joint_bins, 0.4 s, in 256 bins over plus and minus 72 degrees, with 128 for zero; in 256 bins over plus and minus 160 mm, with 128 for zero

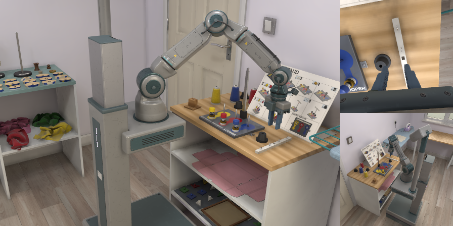R joints 19 44 -34 93 29 53 -59, 473 -363 857, -1 1 -100, -7 -100 -1, 34. Torso joints 467. Base. Camera -705 -1329 1524, 50 77 -39, 84 -54 1

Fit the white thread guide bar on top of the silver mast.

135 134 134 126 129 122 116 78 128 128 128 128
